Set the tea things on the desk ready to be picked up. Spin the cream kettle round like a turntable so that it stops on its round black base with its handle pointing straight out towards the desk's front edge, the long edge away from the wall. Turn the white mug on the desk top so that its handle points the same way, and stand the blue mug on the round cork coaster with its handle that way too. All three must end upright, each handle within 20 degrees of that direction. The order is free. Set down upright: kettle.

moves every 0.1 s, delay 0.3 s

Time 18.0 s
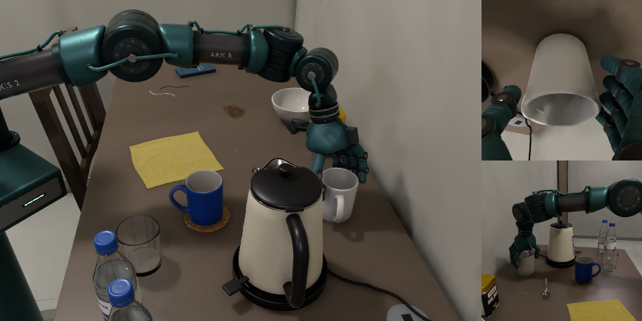C536 R549647430522595477572500569098t500441645i535553647m512557647r488556647l465553647

R499472495514520499500t500493500i500506500m500505500l500506500
R500481494515522499500t500497499m500501500r500501500
R500490492515523499500t500501500
R501499493516523500500
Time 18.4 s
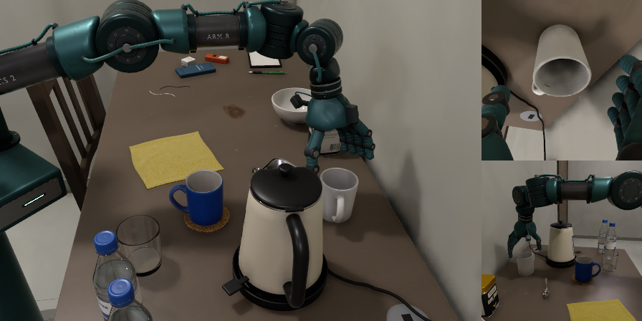C536 R548633431520597485584491554123t500428645i535568647m512569647r488570647l465568647

R501509494516522501500
R500515493515521501500
R499518494514520501500
R499518496512515501500
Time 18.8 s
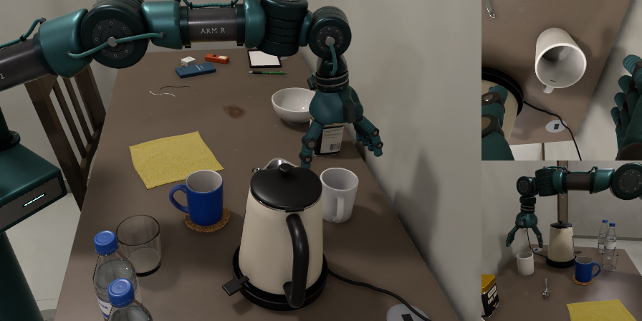C536 R548630428518598501597482517123t500429645i535570646m512570647r488570647l465570647

R499514497508510501500
R500508498504505500500
R500503500
R500501500501500500500
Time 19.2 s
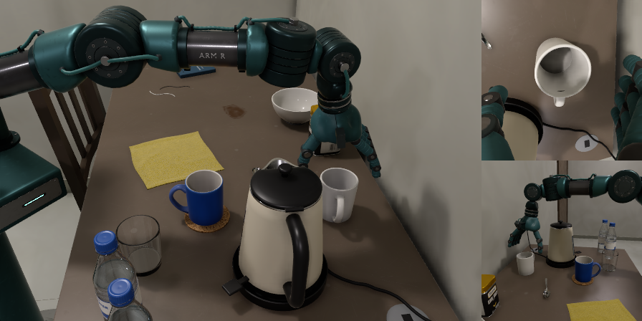C536 R548636426518598512598483493124t500428645i535570646m512570647r488570647l465570647

hold
hold
R500504501t500501500i500498500m500498500r500499500l500499500
R501509501t500504500i500495500m500495500r500495500l500495500
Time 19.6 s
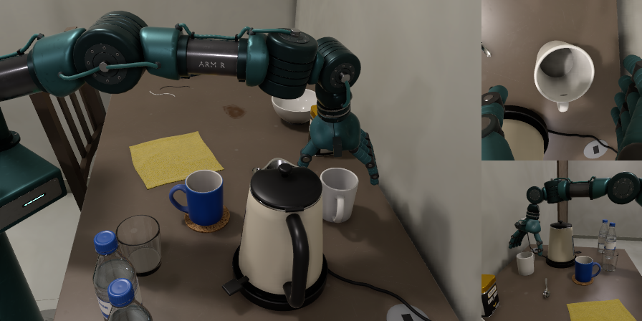C536 R548638426519597514598483490124t500428645i535570646m512570647r488570647l465570647

R503516502t500508500i500492500m500492500r500492500l500492500
R505522503501500500500t500510500i500490500m500491500r500490500l500490500
R505525503t500509500i500490500m500490500r500490500l500490500
R505524503t500507499i500489500m500489500r500490500l500489500
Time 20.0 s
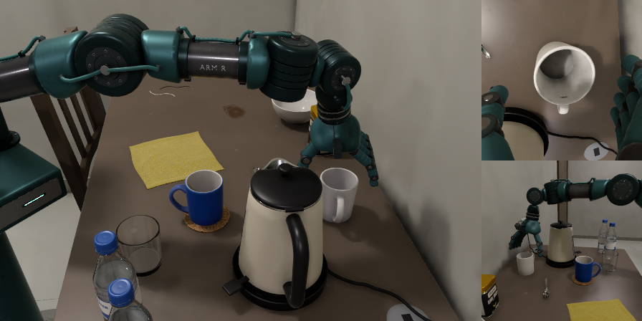C536 R548640426518597514598483490117t500431645i535566647m512566647r488567647l465566647

R504518503t500506499i500489500m500489500r500489500l500489500
R502512502501500499500t500506499i500489500m500489500r500489500l500489500
R501506501t500507500i500489500m500489500r500489500l500489500
R501501500500500500500t500509500i500489500m500489500r500489500l500489500
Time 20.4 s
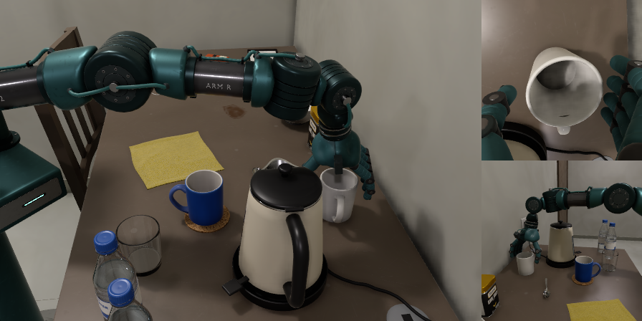C536 R550650428518597515598483490095t500440645i535553647m512553647r488554647l465553647

Rt500510500i500495500m500499500r500495500l500495500
Rt500511500i500496500m500502500r500501500l500496500
Rt500500499i500499500m500499500r500499500l500499500
R500500500t500504500i500497500m500496500r500495500l500497500
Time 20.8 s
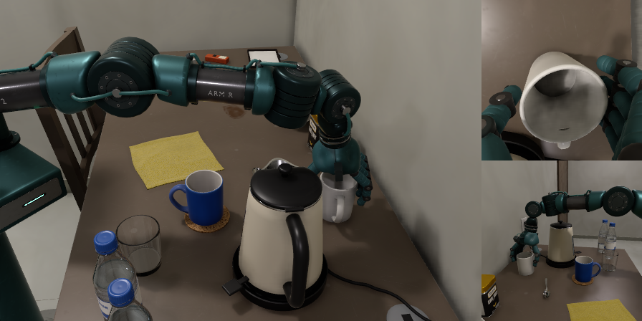C536 R551652428519597516598483490077t500447645i535540647m512542647r488542647l465541647

Rt500510500i500495500m500492500r500490499l500495500
Rt500517499i500494499m500491499r500490499l500494499
hold
R500499500t500519498i500494499m500489499r500487498l500494499
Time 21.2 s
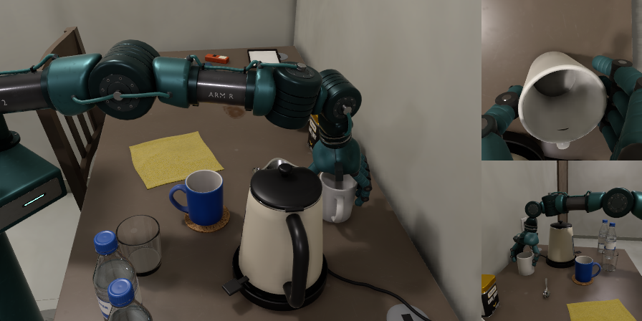C536 R551652428519597516598483490074t500450645i535538647m512543647r488542647l465538647

R500496500m500488499
R500493500i500496500l500496500
R500490500t500517499m500487499r500486499
R500491499
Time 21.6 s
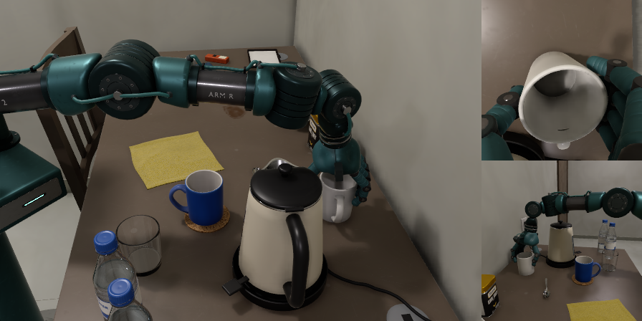C536 R551652428518597516598483490072t500452644i535531646m512542647r488541647l465531646

R500493499
hold
hold
hold
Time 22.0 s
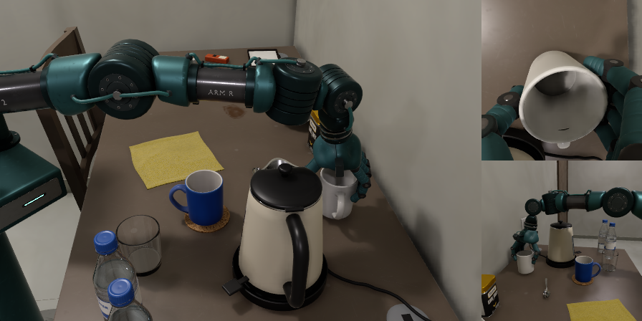C536 R551649428519597515598483490072t500452644i535530646m512542647r488541647l465529646

R500499500500504500500
R500499500500510500500
R499498501500518500500
R499499501500526500500
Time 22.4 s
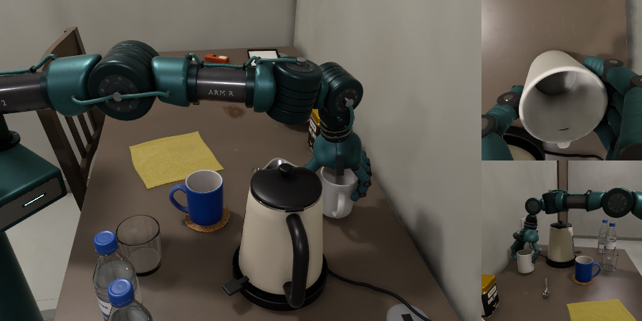C536 R551649428519597515598483488072t500452644i535530646m512542647r488541647l465529646

R500499502500533500500
R500499502499538500500
R500498502499539500500
R500499501499539500500
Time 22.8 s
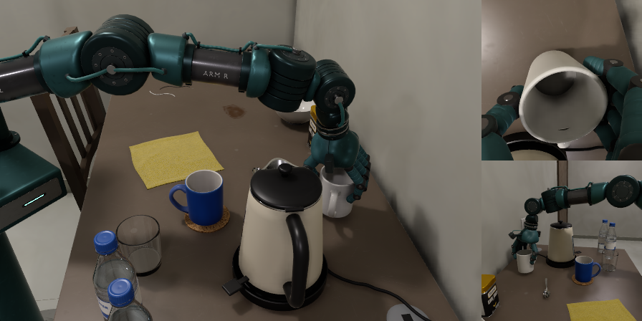C536 R550649428523597509588483455072t500452644i535530646m512542647r488541647l465529646

R500499501499539500500
R500500503499537500500
R500502502499531500500
R500506502500524500500
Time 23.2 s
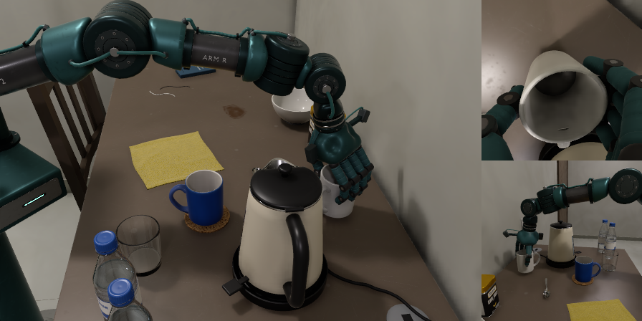C536 R550649428523597494549483414072t500452644i535530646m512542647r488541647l465529646

R500507501500515500500
R500507501499507500500
R500505500499503500500
R500502499
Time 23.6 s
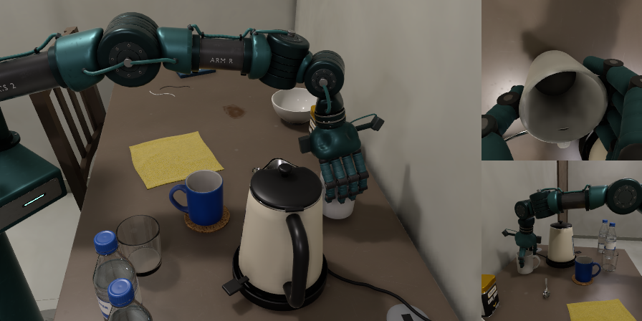C536 R551651428520597486515483403072t500452644i535530646m512542647r488541647l465529646

hold
hold
R500501501
R500502500
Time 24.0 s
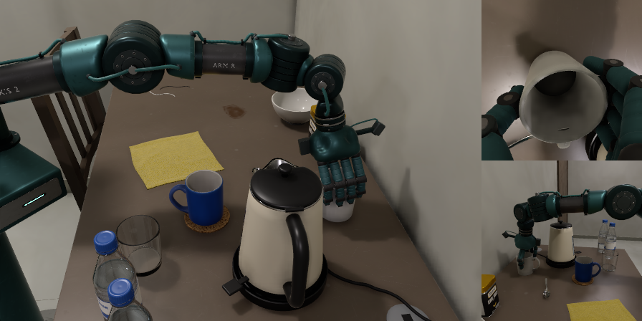C536 R551652428520597485513482402072t500452644i535530646m512542647r488541647l465529646

R499502500
hold
hold
hold
Rt500509500i500499500m500493500r500493500
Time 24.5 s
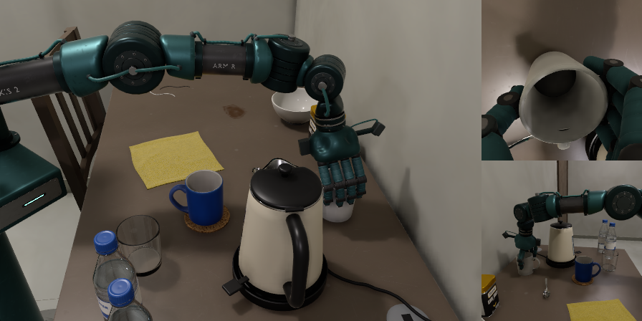C536 R550652428519597485513483402072t500452644i535530646m512542647r488542647l465529646

Rt500501500i500499500m500500501r500500501
R500500500t500499500i500501500m500501500r500501500l500501500
Rt500499500
Rt500499500i500502500m500500499r500500499l500502500
Rt500499500i500502500m500501500r500501500l500502500
R500497501t500495500i500506500m500505500r500505500l500506500
R499493502t500491500i500513500m500509500r500509500l500513501
R498485503t500489500i500518501m500510500r500511500l500519501
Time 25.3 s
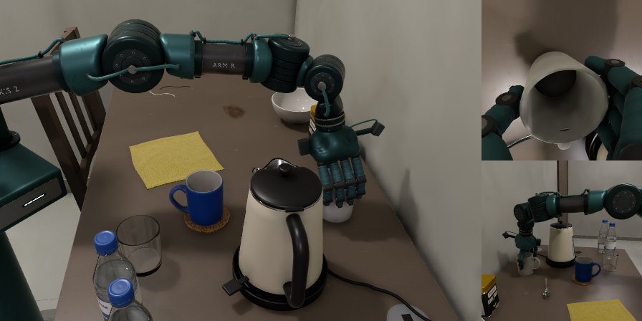C536 R550653428519597485513483402076t500450644i535532646m512545647r488544647l465530646

R496479502500499500500t500488500i500521501m500510500r500510500l500522501
R493471501500497500500t500488500i500518500m500510500r500510500l500519500
R491464498501495501500t500488499i500515499m500511499r500510499l500515499
R490458493501491502500t500488500i500512499m500511499r500511499l500513499
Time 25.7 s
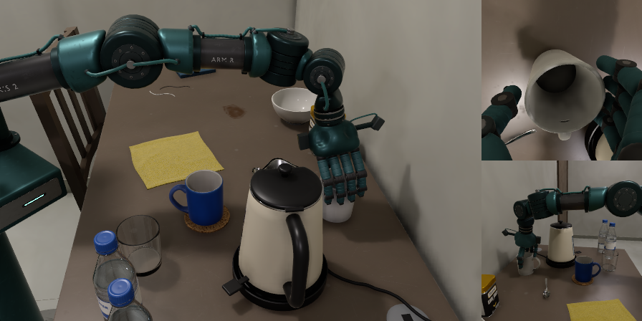C536 R550647429520597485513482402096t500441645i535550647m512555647r488555647l465549647

R488454486501486502500t500486499i500512500m500511500r500509500l500512500
R487450482502482503500t500490498m500509499r500509499l500507500
R485448478502479503500t500488495i500511498m500511497r500511497l500511498
R484455476501477504500t500487492i500511495m500511495r500512495l500511495
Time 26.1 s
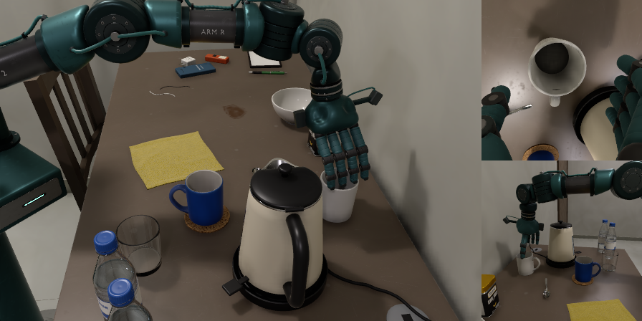C536 R545627425520597490530484406126t500425644i535570647m512571646r488569647l465570647

R482461473501474504500t500485491i500512493m500512493r500513493l500513493
R480474470501471505500t500485490i500512492m500512492r500512492l500512492
R478483466501469506500t500488491i500510493m500509493r500509493l500510493
R477492465500467506500t500493494m500505496r500505496
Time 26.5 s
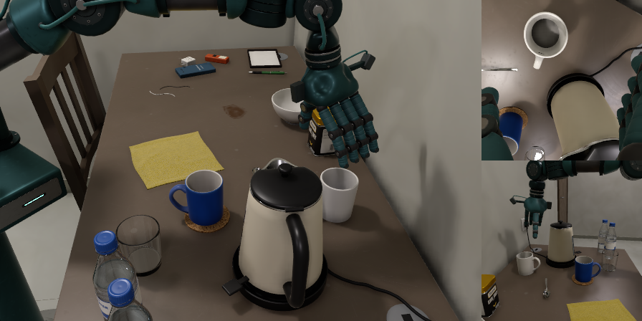C536 R538611417517598497557487419126t500415639i535581643m512582642r488581642l465580643

R476498464499465506500t500497498
R476498464498465506500t500499500
R476498465498466506500t500501501r500501500
R479497469498469505500
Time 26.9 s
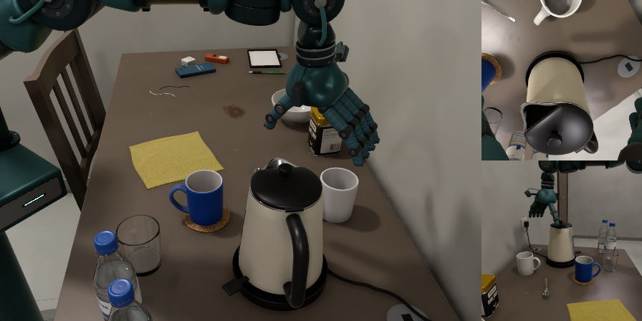C536 R529606402509600502589493455126t500406632i535590636m512591636r488590636l465590636

R482497474497474504500t500502501
R487497482497481502500
R492498488498488501500
R496499494
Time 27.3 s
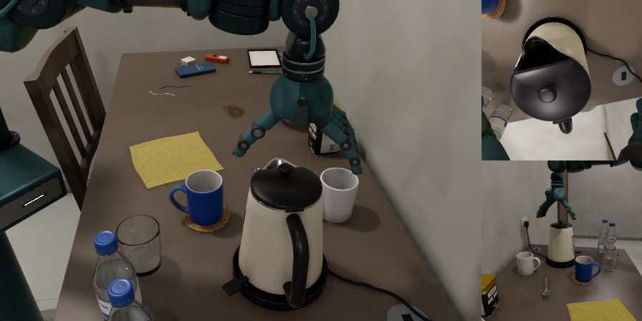C536 R519605389501600501600499499126t500407633i535591636m512591636r488591636l465590636

R499500499500499501500
hold
hold
R500503500t500501501i500498502m500498502r500497502l500499501
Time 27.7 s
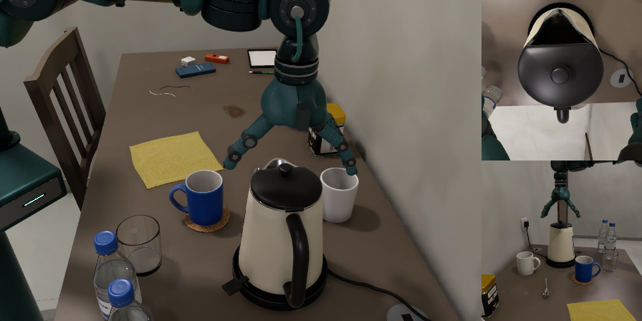C536 R517604386500600500600500510126t500407633i535591636m512591636r488591636l465590636

R500509500t500505504i500494504m500495504r500494504l500495504
R500517500t500508506i500491506m500491506r500491506l500492506
R500523500t500511507i500489507m500489507r500489507l500489507
R500526500t500512508i500489507m500489507r500489507l500489507
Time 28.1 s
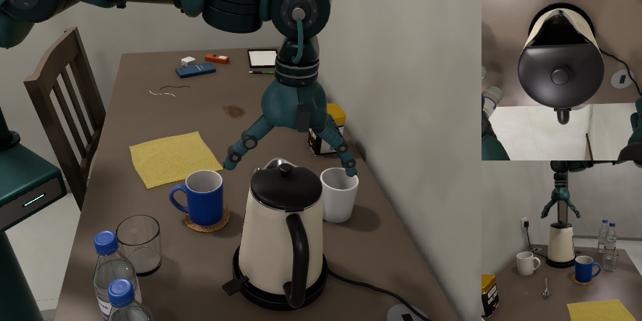C536 R517607386500600500600500510126t500409635i535587638m512588638r488587638l465588638

R500525500t500512507i500489505m500489505r500489505l500488505
R500520500t500512505i500488503m500488503r500489503l500488503
R500513500t500512503i500489501m500489501r500489501l500490501
R500506500i500490500m500490500r500490500l500491500
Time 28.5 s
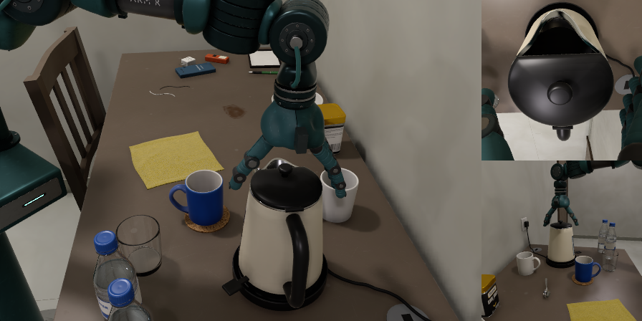C536 R517616386500600500600500510126t500418641i535576645m512576645r488576645l465576645

Rt500503500i500495500m500495500r500490500l500494500
Rt500489496i500495500m500499500r500501500l500494500
Rt500495499i500499500m500498500r500499500l500499500
Rt500512504i500497501m500496501r500496501l500497501
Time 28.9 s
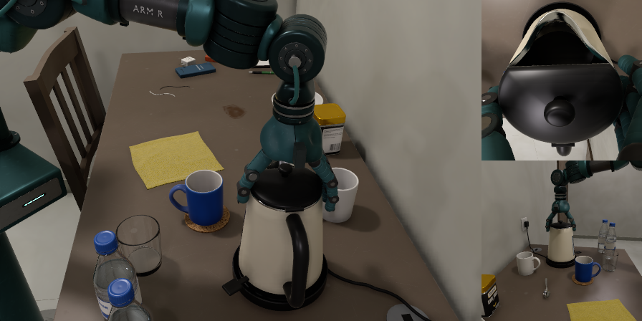C536 R517620386500600500600500510119t500427644i535563647m512565646r488565646l465563646

Rt500523507i500494502m500491502r500490502l500494502
Rt500528506i500492501m500488502r500488502l500491501
Rt500523505i500493501m500486502r500486502l500493501
Rt500522504i500493501m500483503r500483503l500494501
R501500500500502500500
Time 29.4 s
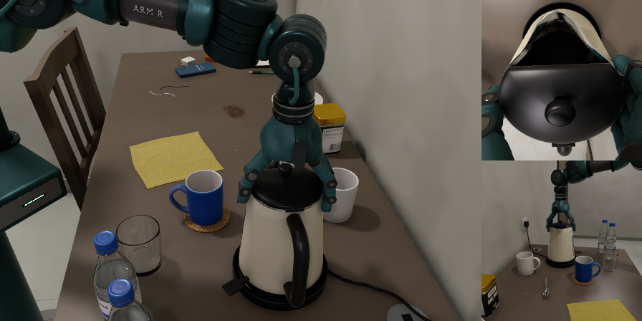C536 R517620386500600500600500510117t500430645i535557648m512565646r488566646l465557648

R500499500500506500500
R500499500500512500500t500520504r500482503
R500498500500518501500
R500498500500524501500
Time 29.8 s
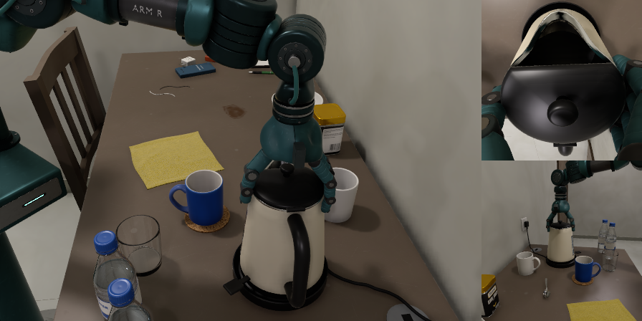C536 R517620386500600500600500506115t500432646i535558648m512566646r488566646l465557648

R499497500500529500500
R499497500500531501500
R499497500500533501500
R500498500500533501500
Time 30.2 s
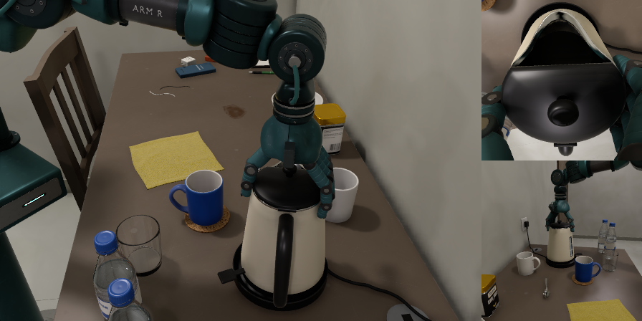C536 R517620386501600500596499474115t500433646i535558648m512566646r488566646l465557648

R500498500500533501500t500518504m500481503
R500499500500533501500
R499498501500533500500
R499499500500532500500
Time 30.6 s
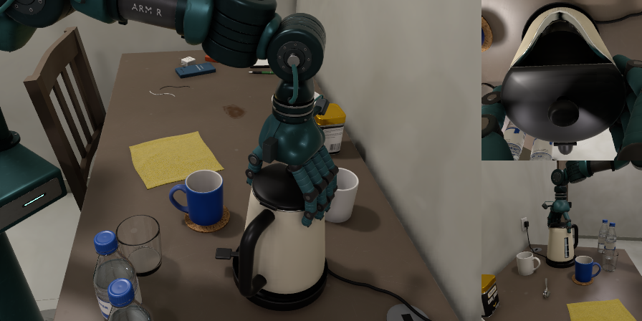C536 R517619386500600500574500432115t500432645i535558648m512566646r488566646l465557648

R500499500500530501500
R500500500501526501500
R500500501501521500500
R499500500501515500500
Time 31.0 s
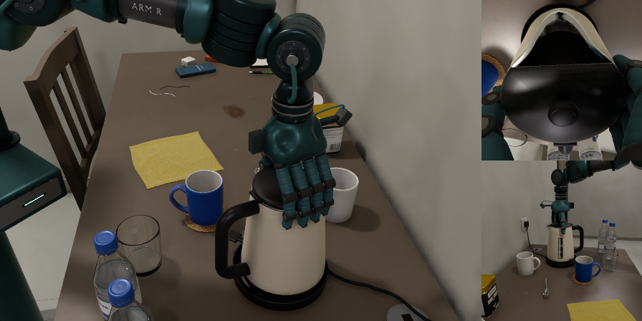C536 R517620386500600499535499406116t500432645i535557648m512566646r488566646l465557648

R500501501501510500500
R500501500
hold
Rt500518504r500481503
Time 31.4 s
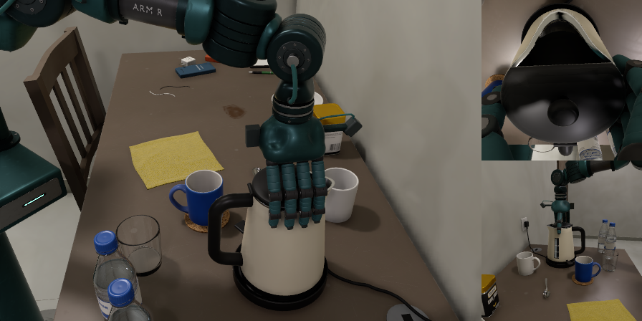C536 R517620386501600499512499401116t500432645i535557648m512566646r488566646l465557648

hold
Rt500513503i500495500m500486502r500486502l500496500
R500500499t500505501i500499500m500496501r500496501l500499500
R500499500t500501500i500501500m500501500r500501500l500501500
Rt500500501i500501500r500501500
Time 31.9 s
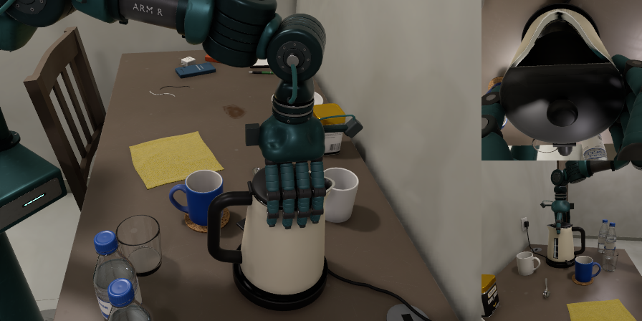C536 R517620386500600499511499401117t500430645i535557648m512565646r488565646l465557648

Rt500500501i500501500m500501500r500501500l500501500
R500499499t500500501i500501500m500501500r500501500l500502500
R500499499t500499501i500504500m500503500r500503500l500504500
R500496499t500497500i500509500m500506500r500506500l500509500
R500492499t500495499i500514499m500507500r500508500l500514499
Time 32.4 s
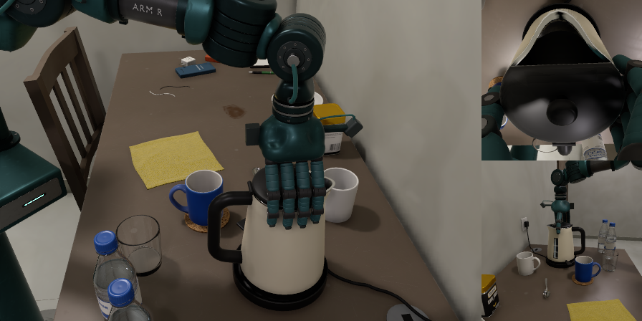C536 R517620386500600500511500401122t500428644i535559648m512567646r488568646l465558648

R500485500t500490495i500515496m500509497r500509497l500515496
R500478500t500488493i500514494m500510495r500509495l500515494
R500471500t500487493i500513493m500511494r500510494l500514493
R500466500t500491495
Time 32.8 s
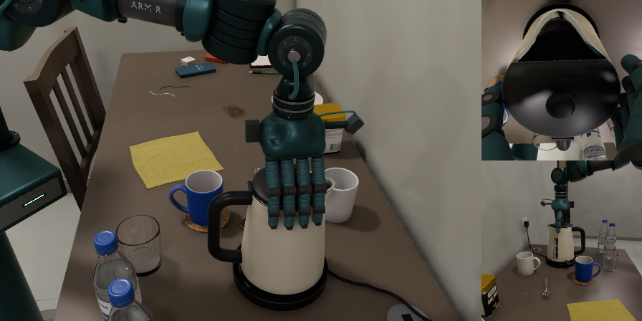C536 R517615386500600500511500401126t500421642i535575646m512577645r488578645l465574646

R500462501t500496497r500504497
R500461500
R500463500
R500467500
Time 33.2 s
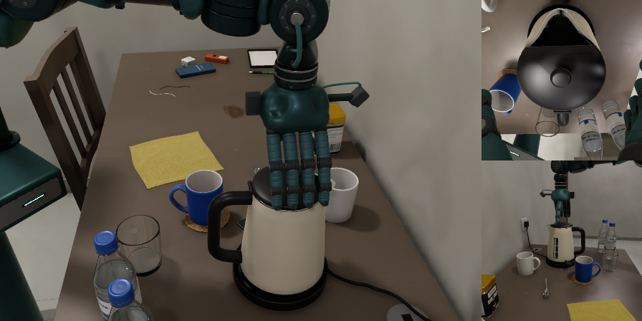C536 R517600386501600500511500401126t500413638i535585640m512586640r488586639l465586640

R500476501
R500485500500500501500
R500494500
hold
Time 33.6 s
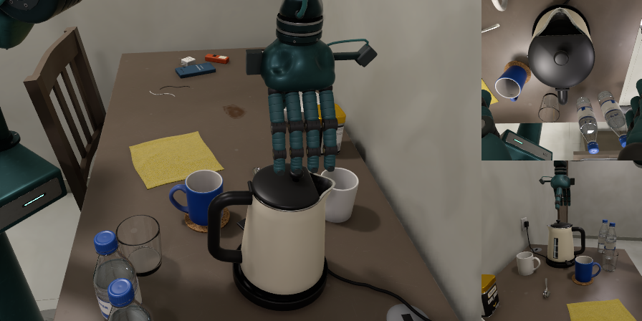C536 R517588386501600500511500401126t500413637i535585640m512586640r488586639l465586640

hold
hold
hold
hold
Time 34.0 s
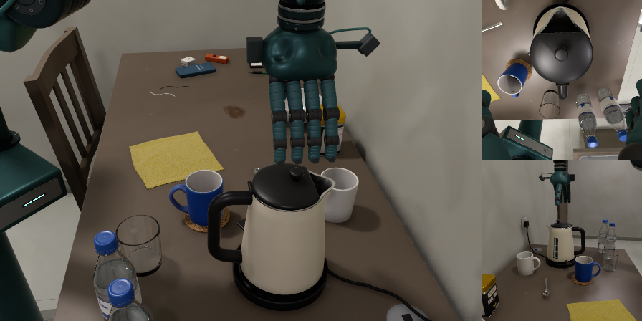C536 R517587386500600500511500401126t500412637i535585640m512586640r488586639l465586640

hold
hold
hold
hold
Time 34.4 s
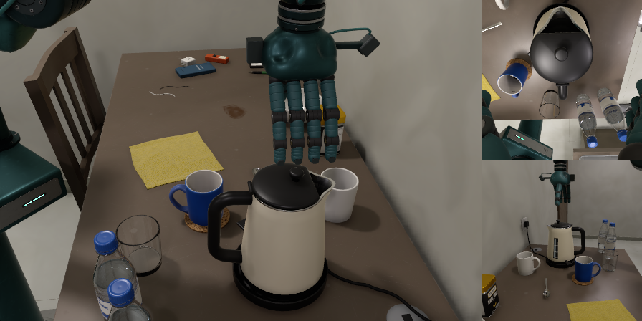C536 R517587386500600500511500401126t500412637i535585640m512586640r488586639l465586640

hold
hold
hold
hold
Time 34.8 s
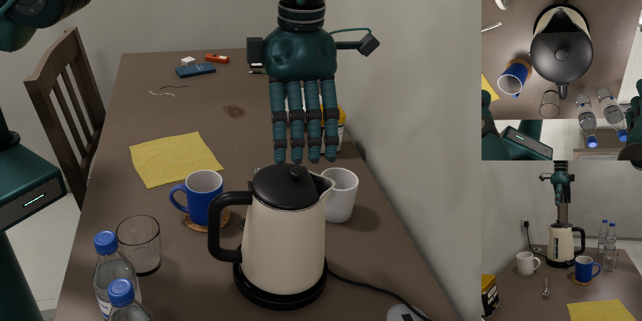C536 R517587386500600500511500401126t500412637i535585640m512586640r488586639l465586640

done
